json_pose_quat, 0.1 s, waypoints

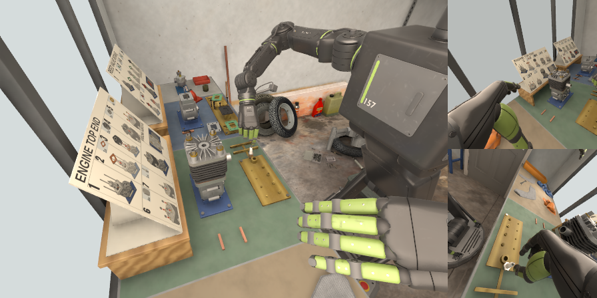R 329 -275 112, -1 0 -100, 26 97 0, 11, tips 15 28 125, 15 65 126, 6 43 74, -10 40 66, -22 39 59. L 410 230 359, 4 -51 -86, -88 38 -27, 96, tips 7 30 114, 22 -117 119, 4 -118 124, -14 -119 117, -38 -123 85. Base. Camera 610 320 623, -20 -73 -65, -95 30 -4
{"right": {"position": [0.329, -0.275, 0.112], "rotation": [0.005, -0.130, -0.991, -0.001], "gripper": 0.011, "thumb": [0.015, 0.028, 0.125], "index": [0.015, 0.065, 0.126], "middle": [0.006, 0.043, 0.074], "ring": [-0.010, 0.040, 0.066], "little": [-0.022, 0.039, 0.059]}, "left": {"position": [0.410, 0.230, 0.359], "rotation": [0.119, 0.503, -0.823, 0.235], "gripper": 0.096, "thumb": [0.007, 0.030, 0.114], "index": [0.022, -0.117, 0.119], "middle": [0.004, -0.118, 0.124], "ring": [-0.014, -0.119, 0.117], "little": [-0.038, -0.123, 0.085]}, "base": [0.000, 0.000, 0.000]}

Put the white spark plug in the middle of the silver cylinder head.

{"right": {"position": [0.329, -0.275, 0.104], "rotation": [0.005, -0.130, -0.991, 0.000], "ring": [-0.010, 0.041, 0.065], "little": [-0.021, 0.039, 0.058]}, "left": {"rotation": [0.118, 0.508, -0.821, 0.231], "thumb": [0.008, 0.030, 0.114], "ring": [-0.014, -0.120, 0.116], "little": [-0.037, -0.124, 0.085]}}
